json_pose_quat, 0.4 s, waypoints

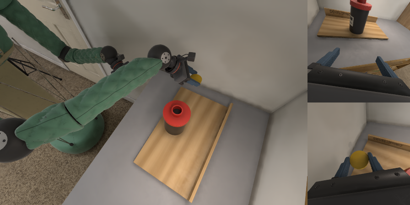R 1051 167 195, 71 23 -67, 31 -95 0, 53. L 753 130 96, 75 -50 -43, -56 -83 0, 110. Camera 1010 -261 719, -18 45 -88, 96 26 -6
{"right": {"position": [1.051, 0.167, 0.195], "rotation": [0.063, -0.903, -0.142, -0.401], "gripper": 0.053}, "left": {"position": [0.753, 0.130, 0.096], "rotation": [0.155, 0.810, -0.248, 0.509], "gripper": 0.110}}

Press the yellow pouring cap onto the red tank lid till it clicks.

{"right": {"position": [1.029, 0.095, 0.233], "rotation": [0.063, -0.903, -0.139, -0.402], "gripper": 0.043}, "left": {"position": [0.752, 0.130, 0.097]}}
